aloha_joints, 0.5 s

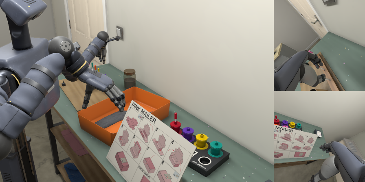R joints 89 54 -50 122 -99 100 -132, 459 -200 1321, 0 0 -100, 97 26 0, 96, tips 15 -12 123, 21 106 124, 4 106 125, -13 107 122, -28 104 102. L joints -19 43 81 86 -3 -100 48, 50 807 1070, 0 0 -100, 60 -80 0, 24, tips 15 -27 125, 24 -66 125, 7 -66 125, -10 -40 66, -22 -39 60. Torso joints 832. Base. Camera 792 -974 1783, -24 86 -44, 96 26 -2
[-0.326, 0.742, 1.417, 1.505, -0.048, -1.752, 0.845, 0.25, 0.015, -0.027, 0.125, 0.024, -0.066, 0.125, 0.007, -0.066, 0.125, -0.010, -0.040, 0.066, -0.022, -0.039, 0.060, 1.556, 0.948, -0.875, 2.132, -1.725, 1.744, -2.312, 1.00, 0.015, -0.012, 0.123, 0.021, 0.106, 0.124, 0.004, 0.106, 0.125, -0.013, 0.107, 0.122, -0.028, 0.104, 0.102, 0.832, 0.000, 0.000, 0.000]

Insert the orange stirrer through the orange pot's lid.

[-0.377, 0.762, 1.530, 1.333, -0.105, -1.669, 0.908, 0.26, 0.015, -0.027, 0.124, 0.024, -0.066, 0.125, 0.007, -0.066, 0.125, -0.010, -0.041, 0.066, -0.021, -0.039, 0.060, 1.554, 0.949, -0.876, 2.131, -1.727, 1.742, -2.313, 1.00, 0.015, -0.012, 0.123, 0.021, 0.106, 0.124, 0.004, 0.106, 0.125, -0.013, 0.107, 0.122, -0.028, 0.104, 0.102, 0.833, 0.000, 0.000, 0.000]
